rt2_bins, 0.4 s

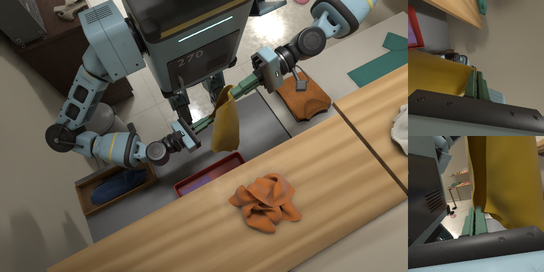R 267 -81 263, -13 99 -2, 99 13 1, 2. L 333 -28 485, 2 -96 -26, -25 -26 93, 2. Base. Camera 610 -234 1045, -35 13 -93, 47 88 -6

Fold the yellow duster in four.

0 131 119 130 110 127 125 247 124 135 124 155 132 159 247 128 128 128
